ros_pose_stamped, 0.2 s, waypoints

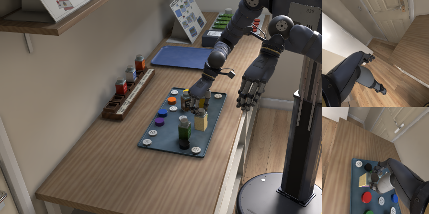R 424 -244 1003, 0 0 -100, 100 -9 0, 28, tips 15 26 123, 23 70 125, 7 70 124, -10 41 57, -22 41 52. L 565 84 1265, 0 0 -100, -100 0 0, 96, tips 15 12 123, 21 -106 124, 4 -106 125, -13 -107 122, -28 -104 102. Base. Camera 1422 618 1882, -56 -63 -54, -71 70 -7
right_pose: {position: {x: 0.4241, y: -0.2441, z: 1.0034}, orientation: {x: 0.738, y: 0.675, z: 0.003, w: 0.001}}
right_gripper: {position: 0.0284}
right_thumb: {thumb_x: 0.0153, thumb_y: 0.0262, thumb_z: 0.1235}
right_index: {index_x: 0.0235, index_y: 0.0697, index_z: 0.1249}
right_middle: {middle_x: 0.0066, middle_y: 0.0696, middle_z: 0.1245}
right_ring: {ring_x: -0.0097, ring_y: 0.0410, ring_z: 0.0569}
right_little: {little_x: -0.0216, little_y: 0.0406, little_z: 0.0518}
left_pose: {position: {x: 0.5649, y: 0.0843, z: 1.2652}, orientation: {x: 0.708, y: -0.707, z: 0.000, w: 0.001}}
left_gripper: {position: 0.0960}
left_thumb: {thumb_x: 0.0151, thumb_y: 0.0120, thumb_z: 0.1231}
left_index: {index_x: 0.0211, index_y: -0.1057, index_z: 0.1242}
left_middle: {middle_x: 0.0040, middle_y: -0.1062, middle_z: 0.1253}
left_ring: {ring_x: -0.0125, ring_y: -0.1069, ring_z: 0.1215}
left_little: {little_x: -0.0281, little_y: -0.1044, little_z: 0.1022}
base: {forward: 0.0000, left: 0.0000, turn_left: 0.000}

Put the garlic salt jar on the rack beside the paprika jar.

right_pose: {position: {x: 0.4240, y: -0.2441, z: 1.0101}, orientation: {x: 0.738, y: 0.675, z: 0.001, w: -0.001}}
right_gripper: {position: 0.0143}
right_thumb: {thumb_x: 0.0164, thumb_y: 0.0402, thumb_z: 0.1196}
right_index: {index_x: 0.0224, index_y: 0.0615, index_z: 0.1231}
right_middle: {middle_x: 0.0064, middle_y: 0.0626, middle_z: 0.1224}
right_ring: {ring_x: -0.0106, ring_y: 0.0437, ring_z: 0.0553}
right_little: {little_x: -0.0217, little_y: 0.0420, little_z: 0.0512}
left_pose: {position: {x: 0.5651, y: 0.0852, z: 1.2655}, orientation: {x: 0.708, y: -0.707, z: 0.000, w: 0.001}}
